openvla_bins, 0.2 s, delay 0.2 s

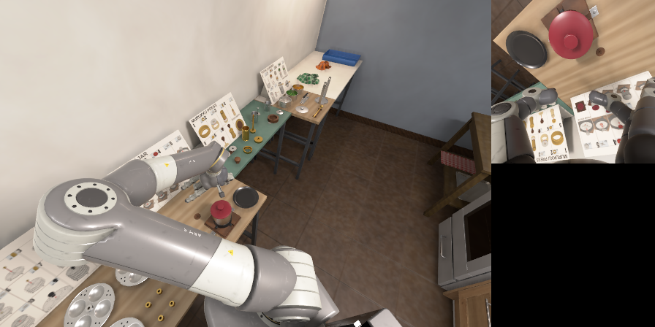R -144 103 898, -14 46 88, -93 26 -28, 50, tips 0 -37 159, 30 122 159, 0 36 162, -30 125 157. Base. Camera 975, 0 -67 -74

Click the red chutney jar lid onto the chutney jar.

done
